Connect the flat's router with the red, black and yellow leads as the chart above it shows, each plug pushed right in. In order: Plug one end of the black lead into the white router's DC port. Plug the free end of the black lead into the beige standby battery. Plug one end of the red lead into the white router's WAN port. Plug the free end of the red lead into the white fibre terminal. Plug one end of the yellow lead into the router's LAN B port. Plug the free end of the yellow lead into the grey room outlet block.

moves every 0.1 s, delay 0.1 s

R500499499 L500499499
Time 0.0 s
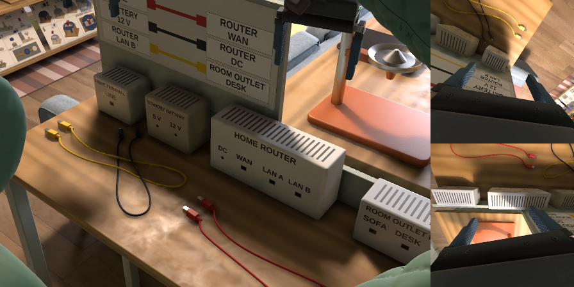C536 R543604448500600500408500540110e614603359 L436609523500600500408500540110e329607481

L500498499 B496500494
B487502480
B475504462
B464506447
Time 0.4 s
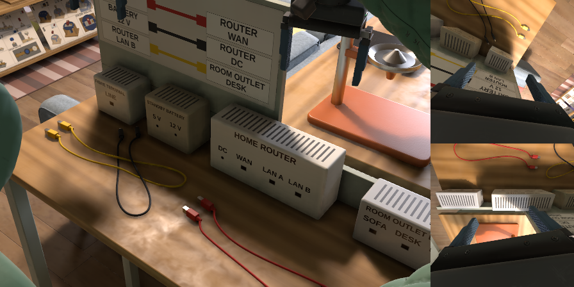C536 R546604442500600499410500543110e614602353 L442610520500600499410501543110e332607481

R500496493 B459507440
B459507439
B464505447
B474504461
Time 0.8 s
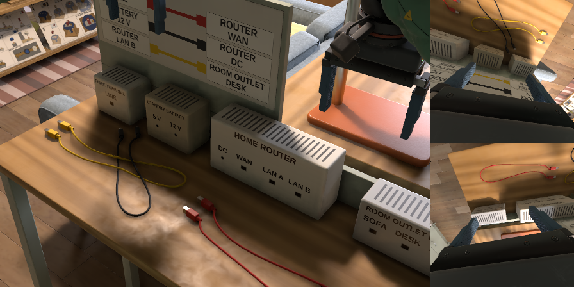C536 R556603404500600500418500558110e608602309 L466608499500600500418500558110e350607482

B488502481
hold
hold
hold
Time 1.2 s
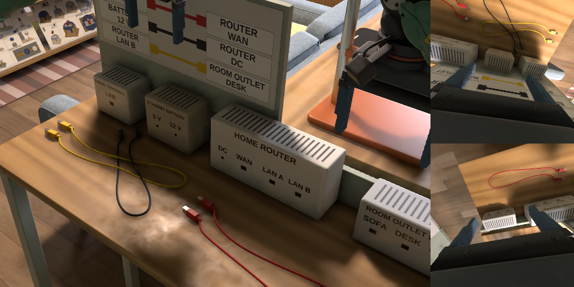C536 R558604396500600500421500562110e604603292 L473610495500600499421500562110e359607481

hold
hold
hold
hold
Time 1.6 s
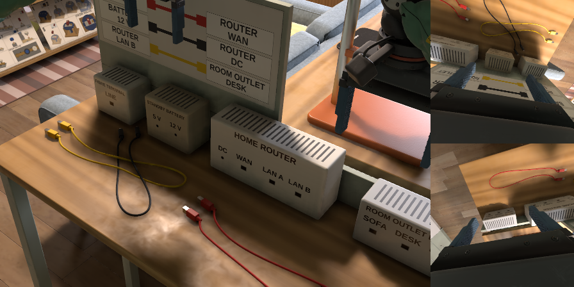C536 R558603394500600500421500562110e604602291 L473608494500600500421500562110e359607481

hold
hold
hold
L493513499503494499460e488497498
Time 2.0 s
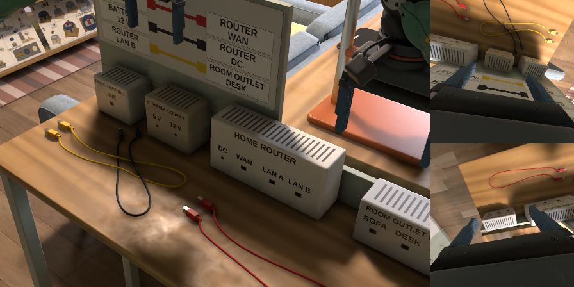C536 R558604395500600500421500562110e604603291 L473609494500600500421500562110e359607481

L487531501505488498460e472492495
R499499499 L480545504507483497460e461492492
L477553505508480496460e462503492
L476559505509478496460
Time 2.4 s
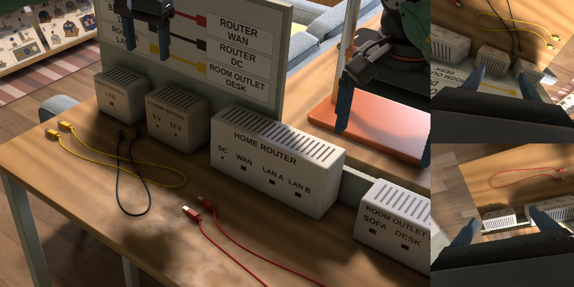C536 R558604395500600500421500562110e604602291 L467623496502600508411498546070e348604479

L477559505509478496460
L479558505508480497460
L481558506507483497460e483521495
L489549507505488498479
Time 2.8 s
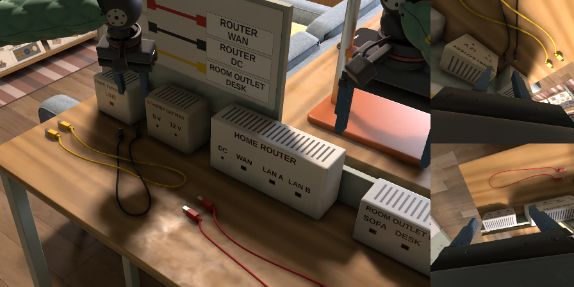C536 R558604395500600500421500562110e604603291 L458649498503598521402499517032e333612476

L495538507503494499500
L500525504501498500500
L501514503
L501504501
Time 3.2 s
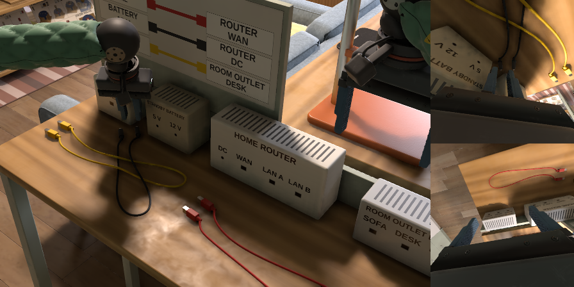C536 R558604395500600500421500562110e604603291 L456664501502597524400500509022e329618474

L500500499
hold
hold
hold
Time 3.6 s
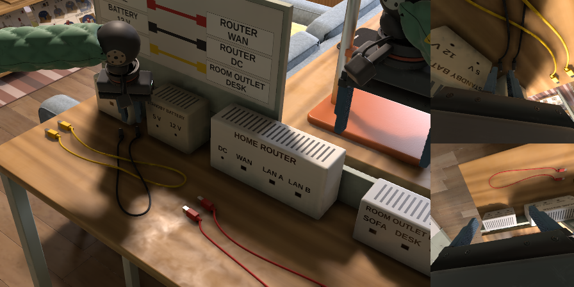C536 R558604395500600500421500562110e604603291 L456665502502597524400500509022e329619474

hold
L500498499
L500497499
L500496498
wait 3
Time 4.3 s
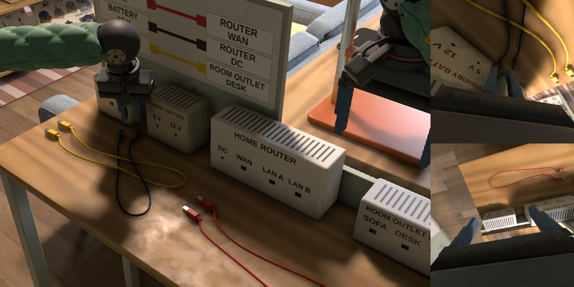C536 R558604395500600500421500562110e604603291 L456664501502597524400500509022e329618474

L501505503507500499500
L502512508515499497500
L503518512521499496500
L503520513523499496500
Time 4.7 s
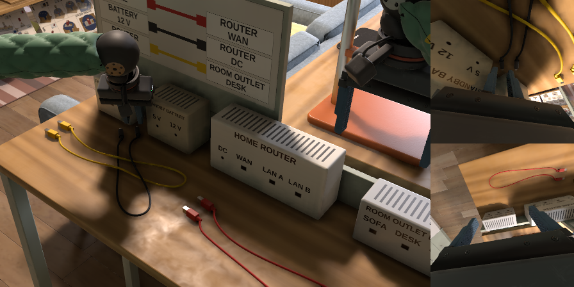C536 R558604395500600500421500562110e604603291 L457668504504593537400501508022e329620474

L502519508516500497500
L501516503508500498500e503507501
L500512500503500499500e503505501
L500507499502500500479e506503502
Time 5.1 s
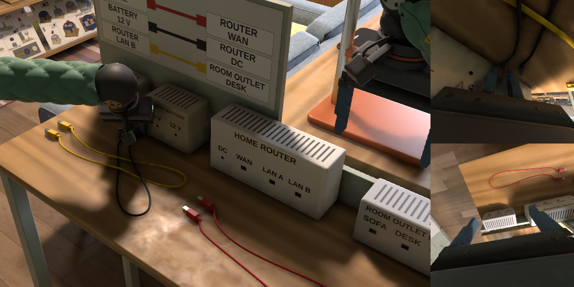C536 R558604395500600500421500562110e604603291 L458676507507584554400503508022e327623474

L500503499501500500500
hold
L500498499
hold
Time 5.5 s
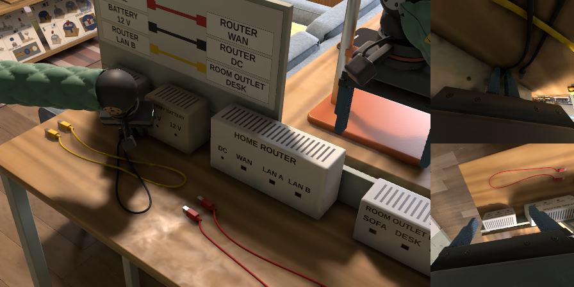C536 R558604395500600500421500562110e604603291 L458678507507583555400503508011e327624474

hold
L492488487500501500500
L486477474500502500500
L493470460500506500500
Re500504504 L508469450500511501500e506491503
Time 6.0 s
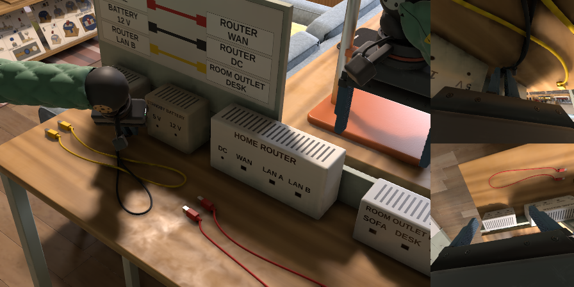C536 R558604395500600500421500562110e604603291 L454672501509583555401504511011e324623472

L528476448500515502500e526493510
L543483450500517501500e539494515
L551487452500517501500e548495517
L551486452500518501500e551497516
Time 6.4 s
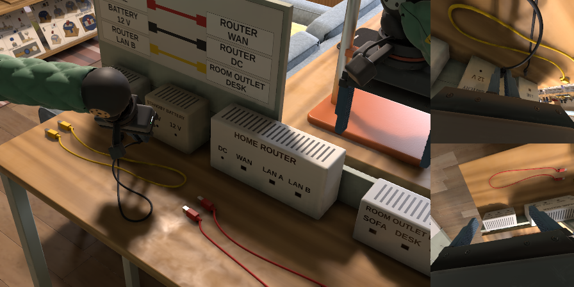C536 R558604395500600500421500562110e604603291 L467663480519583552405502532011e330619475

L550487453500518501500e551498514
L550492455500518501500e553499512
L546503468500514501500e549504510
L540514481500511500500e540508506
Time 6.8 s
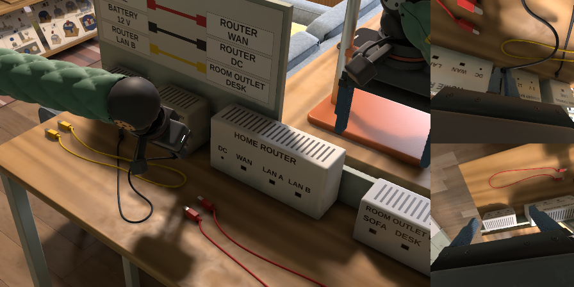C536 R558604395500600500421500562110e604603291 L487660462530583546416500554011e351617480

L530519492500508500500
L519516499
L510510501500502500500
L506505500
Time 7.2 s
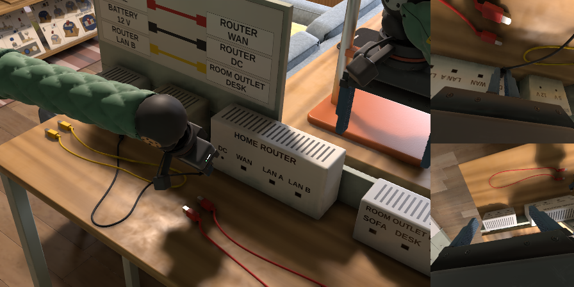C536 R558604395500600500421500562110e604603292 L499667459533584543421500561011e363620482

L502502500
hold
hold
hold
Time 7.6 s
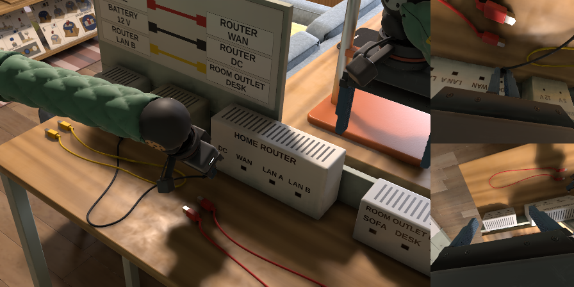C536 R558604395500600500421500562110e604603291 L500669459534584543422500562011e365621482

hold
hold
hold
L499499500
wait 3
L502499509
L504499518500501499500
L506499518
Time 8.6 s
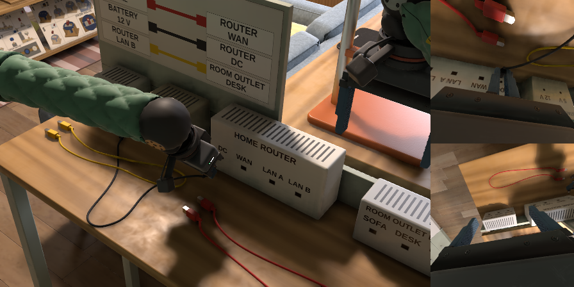C536 R558604395500600500421500562110e604603291 L500669461534584543421500562011e364621482

L506499512
L506498508
L505498506
L503498504
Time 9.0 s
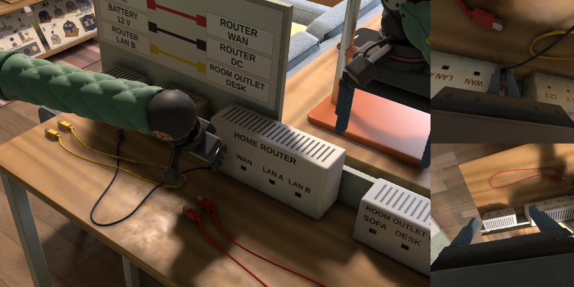C536 R558604395500600500421500562110e604603291 L503669467535584543422500563011e364622482

hold
hold
L502498503
L503498505
